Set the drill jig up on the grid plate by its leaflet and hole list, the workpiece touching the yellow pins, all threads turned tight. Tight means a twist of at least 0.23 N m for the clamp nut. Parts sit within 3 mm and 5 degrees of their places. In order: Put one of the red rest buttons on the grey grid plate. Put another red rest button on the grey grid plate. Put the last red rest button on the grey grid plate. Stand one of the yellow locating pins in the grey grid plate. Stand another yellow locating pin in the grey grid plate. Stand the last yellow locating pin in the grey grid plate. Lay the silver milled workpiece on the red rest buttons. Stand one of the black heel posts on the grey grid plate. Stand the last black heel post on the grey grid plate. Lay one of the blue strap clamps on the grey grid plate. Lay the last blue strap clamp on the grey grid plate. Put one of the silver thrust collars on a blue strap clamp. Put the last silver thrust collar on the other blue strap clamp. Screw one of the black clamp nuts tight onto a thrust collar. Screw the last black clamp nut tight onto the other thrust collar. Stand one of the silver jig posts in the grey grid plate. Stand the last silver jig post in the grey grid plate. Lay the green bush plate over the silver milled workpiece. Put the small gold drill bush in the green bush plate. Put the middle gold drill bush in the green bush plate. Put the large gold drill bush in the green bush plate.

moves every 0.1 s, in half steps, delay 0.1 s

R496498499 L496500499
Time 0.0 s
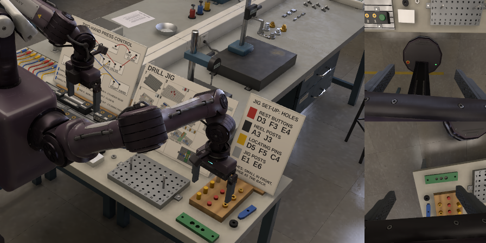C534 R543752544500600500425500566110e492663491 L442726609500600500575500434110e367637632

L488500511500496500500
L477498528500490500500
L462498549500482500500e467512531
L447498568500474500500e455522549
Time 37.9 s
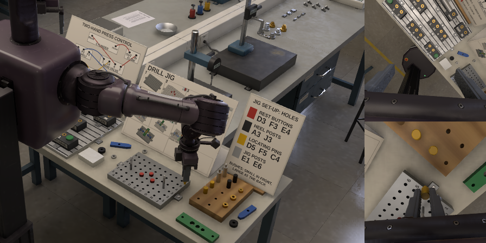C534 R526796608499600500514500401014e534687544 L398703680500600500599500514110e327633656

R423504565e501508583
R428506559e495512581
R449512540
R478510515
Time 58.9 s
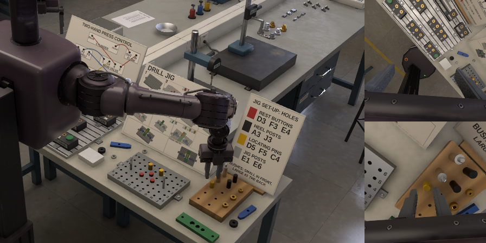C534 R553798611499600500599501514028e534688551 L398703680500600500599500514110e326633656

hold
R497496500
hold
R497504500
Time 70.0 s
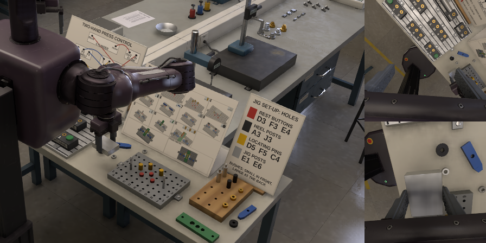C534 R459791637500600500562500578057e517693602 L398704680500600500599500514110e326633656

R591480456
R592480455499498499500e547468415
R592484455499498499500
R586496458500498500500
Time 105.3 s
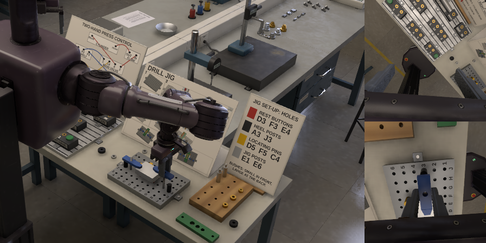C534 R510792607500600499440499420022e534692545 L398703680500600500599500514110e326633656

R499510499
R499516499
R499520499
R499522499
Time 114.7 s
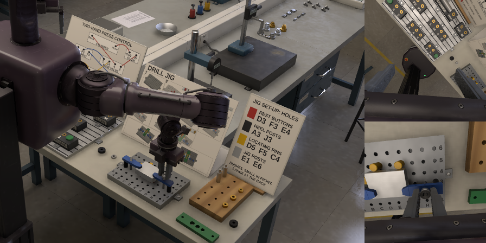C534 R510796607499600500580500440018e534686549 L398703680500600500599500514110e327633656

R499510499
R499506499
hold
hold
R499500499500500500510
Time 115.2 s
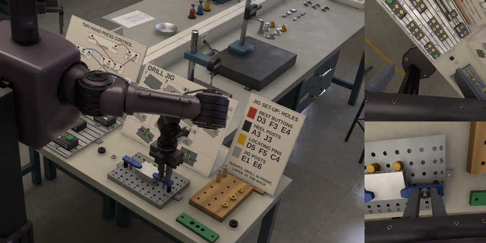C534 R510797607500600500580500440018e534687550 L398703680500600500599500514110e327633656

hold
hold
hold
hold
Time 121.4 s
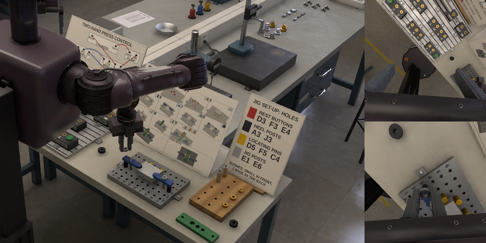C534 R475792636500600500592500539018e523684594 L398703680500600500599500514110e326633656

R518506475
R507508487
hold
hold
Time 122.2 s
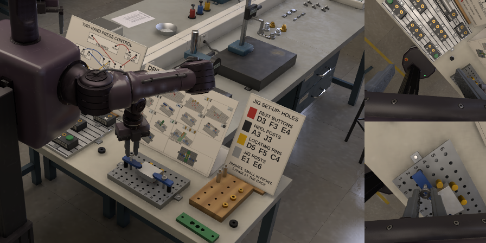C534 R480791629500600499592500539018e527684587 L398703680500600500599500514110e326633656

R500508500
R499510499
R498510496
R500512497
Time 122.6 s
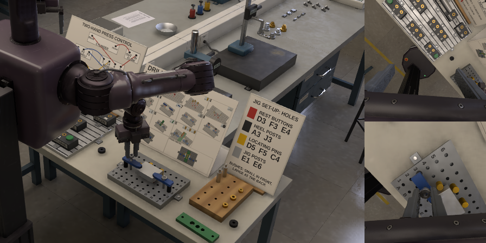C534 R480794630500600499592501539018e527685588 L398703680500600500599500514110e326633656

R501514499
R499512499
R499510499
R499506499
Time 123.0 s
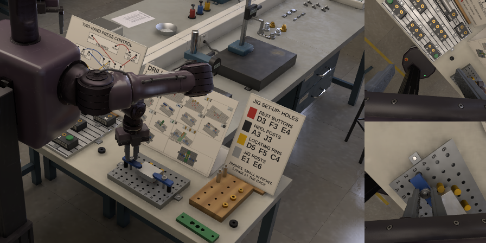C534 R480797630500600499592500539018e526687589 L398703680500600500599500514110e326633656

hold
hold
R500500497500500500511
hold
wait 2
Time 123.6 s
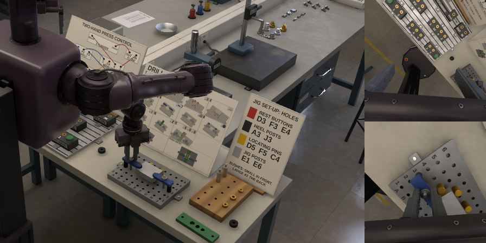C534 R480797630500600499592500539018e526687588 L398704680500600500599500514110e326633656

hold
hold
R499492499
R499478499
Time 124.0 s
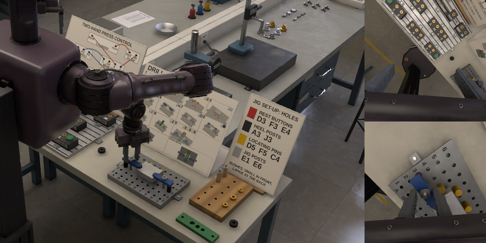C534 R480797629500600499592500539029e526687588 L398703680500600500599500514110e326633656

R492470506500498500500e499480507
R477468519500494500500e488478527
R463480534500486500515
R452502545500476500500
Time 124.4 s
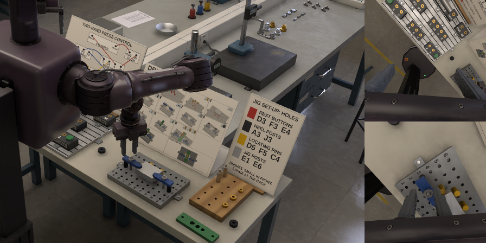C534 R477791633500600500590501543029e525684591 L398704680500600500599500514110e326633656

R445518550500468500500
R444522551501468499500
R445522550500468500500
R446520548500466500500
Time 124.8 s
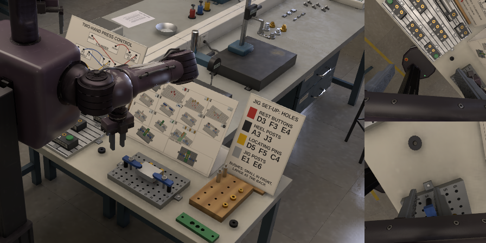C534 R463796646500600499576501565035e512687608 L398704680500600500599500514110e326633656

R446520548501468501500
R445520550501472501500
R456524541503480500500
R472528523501490499500
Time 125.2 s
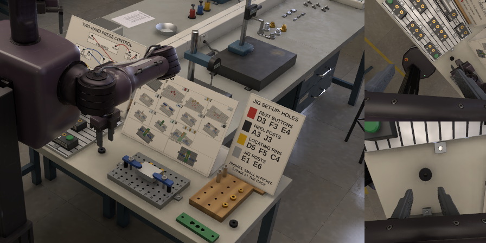C534 R452801657500600499561501579044e499691617 L397704680500600500599500514110e326633656

R489522512
R497510503501500501500
hold
hold
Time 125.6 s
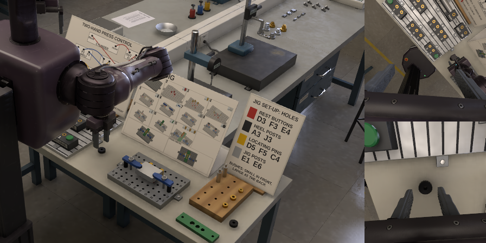C534 R450805659500600499560500580044e496693619 L398704680500600500599500514110e327633656

hold
R501512496
R503528497
R503534497
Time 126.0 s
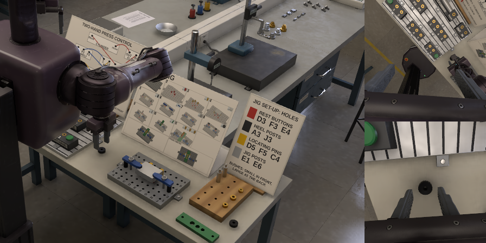C534 R450807659500600500560500580044e496694619 L398704680500600500599500514110e326633656

R501530496
R501520496
R501510496
R500504497
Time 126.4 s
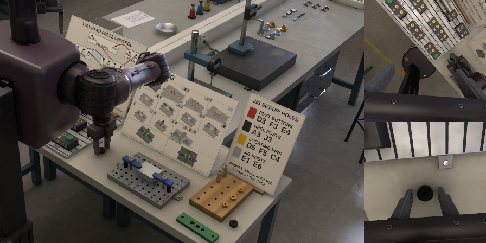C534 R451813658500600500560500580044e495698619 L398704680500600500599500514110e326633656

hold
hold
R500498497500500500475
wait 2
R501498499
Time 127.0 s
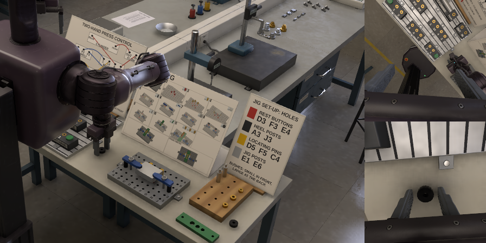C534 R450813658500600499560500580044e494698619 L398704680500600500599500514110e326633656

hold
hold
hold
hold
R500490497
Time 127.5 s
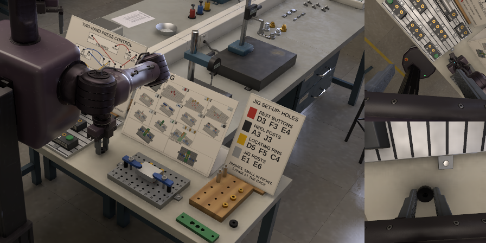C534 R450813658500600500560500580029e494698619 L398704680500600500599500514110e326633656

R503478494
R515458484500494500500
R532442466500482500500
R552440447500462500500
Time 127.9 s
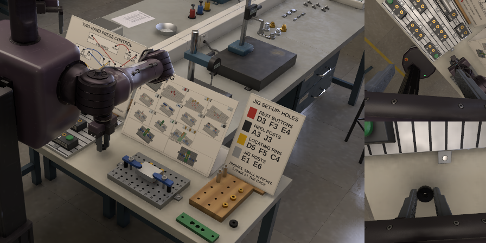C534 R453806656500600500557500582029e497695618 L397704680500600500599500514110e326633656

R567446434500444500500
R574448427499438501500
R573448426497436500500e564448434
R570454429499442499500e564472423
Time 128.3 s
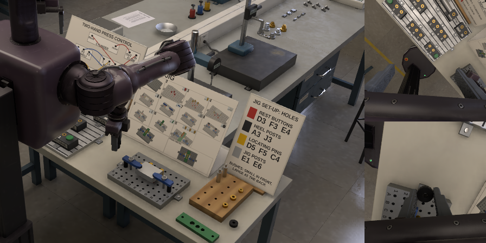C534 R467794642500600500518500598029e512681608 L398704680500600500599500514110e326633656

R564464434500450500500e560484416
R547490453500470500500e538498442
R526514472499490499500e515506478
R511516488
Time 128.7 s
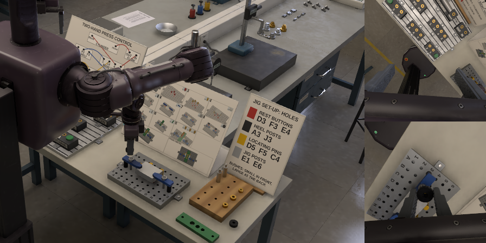C534 R479789630500600500487500599029e524676591 L398703680500600500599500514110e326633655

hold
hold
hold
R501502496
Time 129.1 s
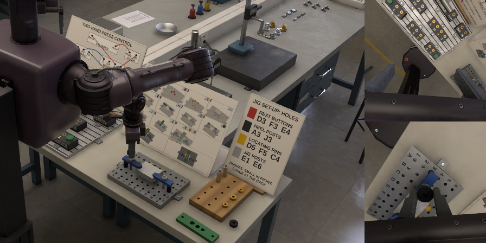C534 R480791630500600499487501599029e525677591 L398704680500600500599500514110e326633656

R501508496
R500510497
R500508500
R500506500
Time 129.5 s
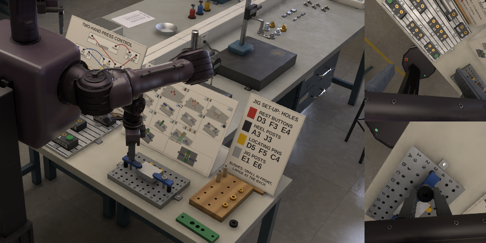C534 R480793629500600499487501599029e525678591 L398703680500600500599500514110e326633656

R500504497
R499504499
R499502499500508500500
R499502499501548501500e512532481
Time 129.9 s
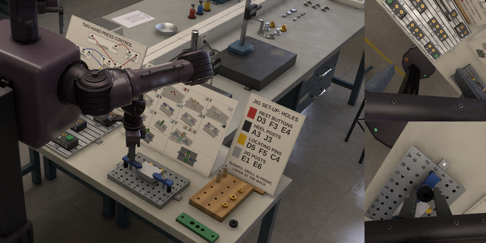C534 R480794629500600499490501599029e525679591 L398703680500600500599500514110e326633656

R499502499501590501500
R497502497500610500500
R497502497500614500500
R497502497501614501500
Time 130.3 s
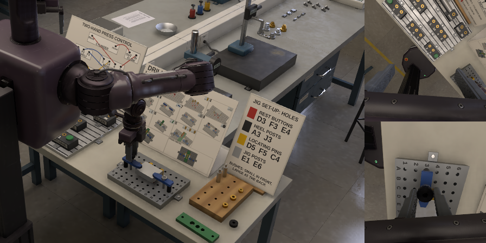C534 R480794629500600499562500579029e527686587 L398703680500600500599500514110e326633656

R497502497501614499500
R497502497500614500500
R497502497501614501500e501514493
R499502499501614499500
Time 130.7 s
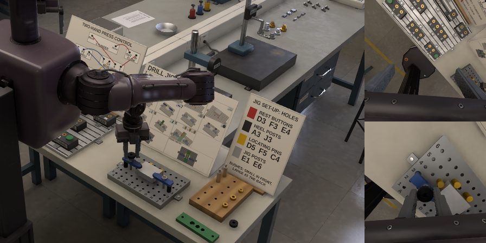C534 R480794629500600499599500514029e528691584 L398703680500600500599500514110e326633656

R499502499500614500500
R497502500500614500500e500520494
R497502500500614500500
R497502500501616499500
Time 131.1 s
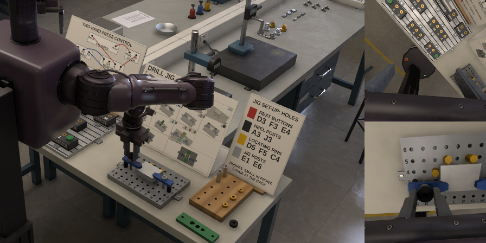C534 R480794629500600499567500426029e528695582 L398703680500600500599500514110e326633656

R497502500501614499500
R499502499500614500500e498516496
R499502499500614500500
R499502499500614500500e499508499
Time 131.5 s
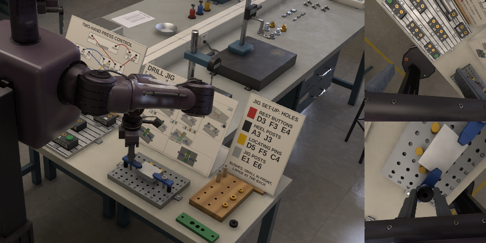C534 R480794629500600499497499400029e528698581 L398704680500600500599500514110e326633656

R499502499501614501500e499494504
R499502499500614500500e499494507
R499502499500614500500
R499502499500614500500e497504503
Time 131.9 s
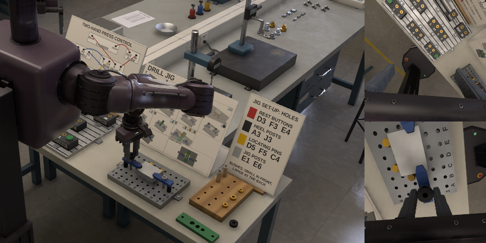C534 R480794630500600499422500438029e528698581 L398704680500600500599500514110e326633656

R499502499501614499500e500494506
R499502499501614499500
R499502499500606500500
R499502499500566500500
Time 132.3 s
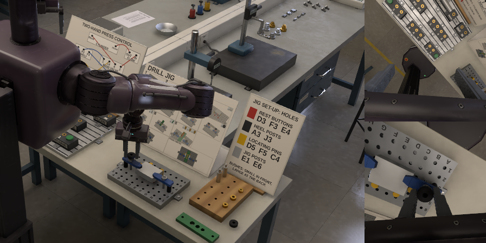C534 R480794630500600499404500528029e528700580 L398703680500600500599500514110e326633656

hold
R499502499500504500500
hold
R499502499500500500510
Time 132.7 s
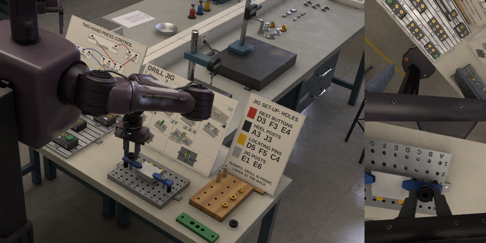C534 R480794630500600499407500537029e528701580 L398703680500600500599500514110e326633656

R499502499500500500507
hold
hold
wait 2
R499498499500492500500
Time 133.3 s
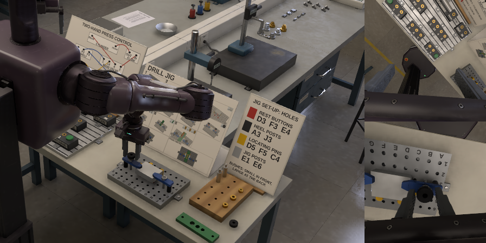C534 R480794630500600499407500537036e528701580 L398704680500600500599500514110e326633656

R498496496500452500500
R498496496500408500500e500480511
R500496497500390500500
R500498497500386500500
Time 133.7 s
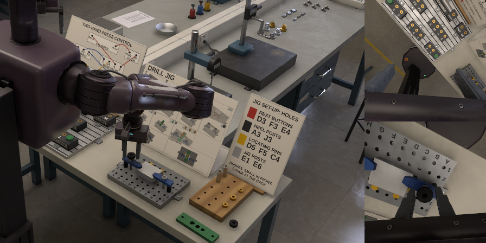C534 R480794630500600499400500491036e528698582 L398703680500600500599500514110e326633656

R500500497500386500500e502478510
R499498499501386501500
R499498499500386500500
R500500497500386500500
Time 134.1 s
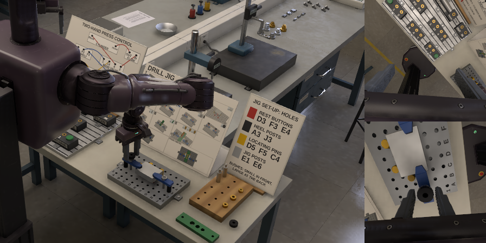C534 R480794630500600500435500424036e528695583 L398704680500600500599500514110e326633656

R500500497500386500500e499474513
R500498497500386500500
R499498499500386500500
R500498497500386500500
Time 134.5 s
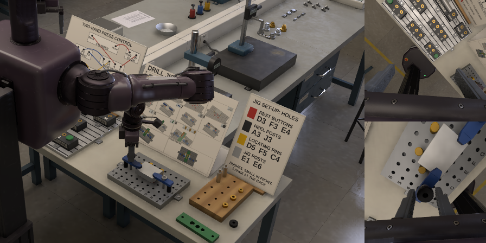C534 R480794629500600499528499404036e527689586 L398703680500600500599500514110e326633656

R501498499500386500500e493474516
R500500497500386500500
R499500499500386500500
R499498499500386500500
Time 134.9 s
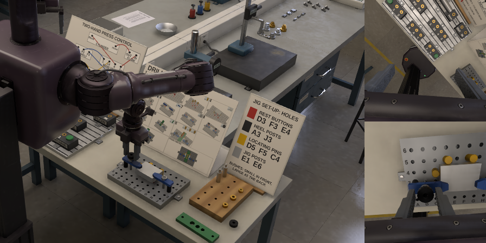C534 R480794629500600500592499460036e526684589 L398703680500600500599500514110e326633656

R500498497500386500500e497488509
R500498497499388501500
R500500497499388501500e500500503
R500500500501386501500e501502499
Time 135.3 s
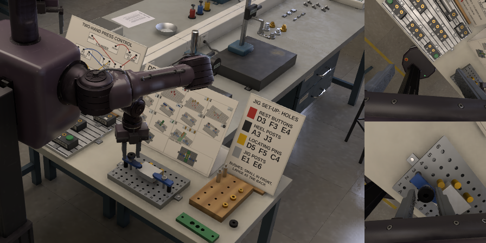C534 R480794630500600499589500545036e525682590 L398703680500600500599500514110e326633656

R500500497501386501500e501500499
R500498497500386500500e500502503
R500498497500386500500
R499498499500394500482
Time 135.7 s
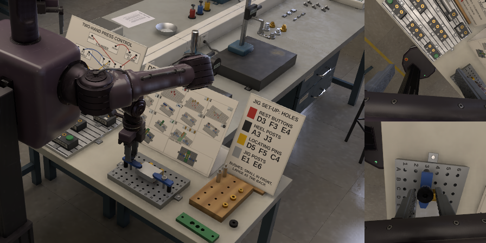C534 R480794629500600499533501594036e526681590 L398703680500600500599500514110e326633656

R500498497500434500500
R500498497500478500500
R500500497
hold
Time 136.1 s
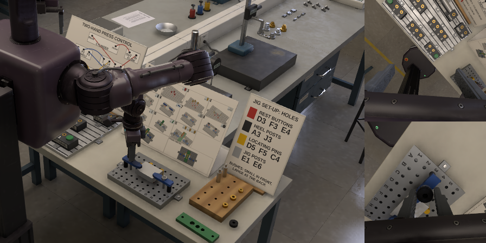C534 R480794629500600499482501598029e525679591 L398704680500600500599500514110e326633656

hold
R499500499500508500500
R499500499500548500500
R499500499500592500500
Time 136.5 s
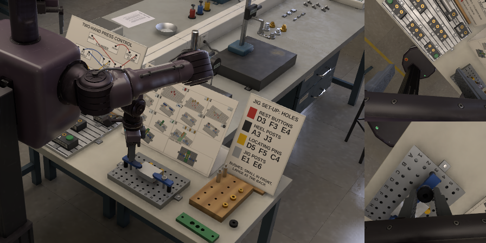C534 R480794629500600499490501599029e525680591 L398703680500600500599500514110e326633656

R499500499500610500500
R499500499501612499500
R499500499501614499500e507520490
R499500499500614500500
